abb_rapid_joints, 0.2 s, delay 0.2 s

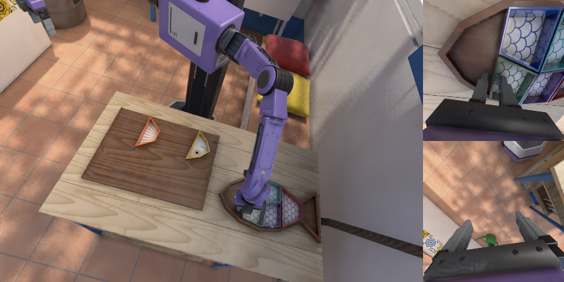R joints 150 4 -26 90 31 -72 -10, 506 -431 222, 0 0 -100, 0 100 0, 94. L joints 128 48 -10 65 -16 -61 20, 459 650 37, -6 12 -99, -50 86 13, 26. Torso joints 677. Base. Camera 808 563 879, -49 -20 -85, -62 76 19
T_ROB_R: MoveAbsJ [149.7,4.1,-26.3,90.3,30.8,-71.7,-10.5], vmax, fine, tool0;
T_ROB_R: g_MoveTo 94.0;
T_ROB_L: MoveAbsJ [127.6,47.9,-10.4,65.0,-15.7,-60.7,20.1], vmax, fine, tool0;
T_ROB_L: g_MoveTo 26.3;
Set_torso [676.6];
Set_base [0.0,0.0,0.0];

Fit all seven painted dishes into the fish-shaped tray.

T_ROB_R: MoveAbsJ [149.7,4.2,-26.3,90.4,30.8,-71.7,-10.5], vmax, fine, tool0;
T_ROB_L: MoveAbsJ [131.7,47.1,-12.6,66.8,-15.6,-62.4,20.9], vmax, fine, tool0;
